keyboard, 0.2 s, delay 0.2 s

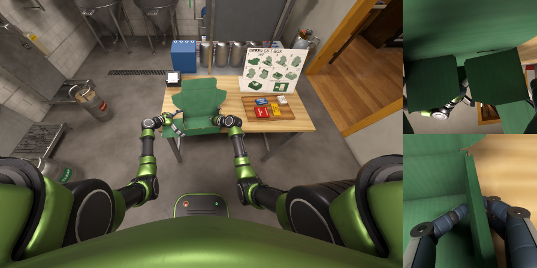R 107 760 568, 3 70 71, 100 -8 4, 7, tips 0 -10 144, 12 14 147, -12 14 146. L -112 742 514, 87 47 12, -6 -15 99, 126, tips 0 93 134, 12 -93 134, -12 -93 134. Base. Camera 782, 0 87 50, 100 0 0

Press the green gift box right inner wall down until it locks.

R> x2 thumb 0 -3 1 index 0 3 1 middle 0 1 0 L> index 0 1 1 middle 0 2 1
